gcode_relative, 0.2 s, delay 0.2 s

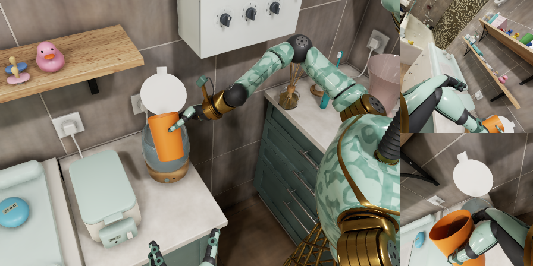R 540 -78 264, 64 68 -35, 40 -69 -61, 69, tips 12 1 105, 17 84 106, 3 81 105. L 362 282 402, 41 -91 -3, -88 -40 26, 81, tips 13 10 103, 18 -89 104, 3 -89 105. Camera 264 493 872, 23 -67 -71, -95 -32 0

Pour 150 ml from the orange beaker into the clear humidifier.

T1 G91 G1 X1.3 Y-1.4 Z-5.6 A5.8 B3.4 C0.3 S54.0
